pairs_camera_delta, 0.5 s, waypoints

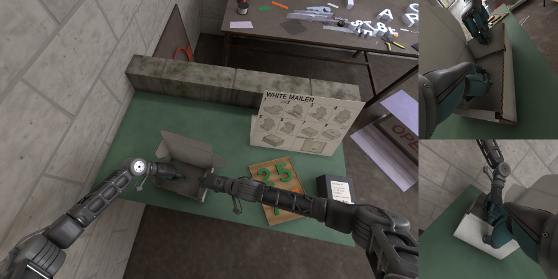R -12 210 805, -29 29 91, -89 -44 -15, 13, tips 15 35 123, 24 62 125, 6 63 125, -10 43 58. L -186 182 869, 1 41 91, -98 16 -7, 0, tips 33 -78 95, 29 -110 121, 5 -40 64, -10 -38 59. Base. Head -5 66. Camera 1738, 0 -41 -91

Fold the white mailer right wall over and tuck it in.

R: position x=+2 y=+5 z=+9 rotation rx=+0.0 ry=-0.1 rz=+0.0 grip=-12 thumb thumb_x=+4 thumb_y=+30 thumb_z=-13 index index_x=-3 index_y=-16 index_z=-6 middle middle_x=+0 middle_y=-16 middle_z=-7 ring ring_x=+0 ring_y=+0 ring_z=-1 | L: position x=-2 y=+11 z=+9 rotation rx=-0.4 ry=-2.8 rz=+1.4 thumb thumb_x=+0 thumb_y=-1 thumb_z=+0 index index_x=-1 index_y=+11 index_z=+3 middle middle_x=+0 middle_y=+0 middle_z=+0 ring ring_x=+0 ring_y=+0 ring_z=+0 | base forward=+0 left=+0 turn_left=+0.0
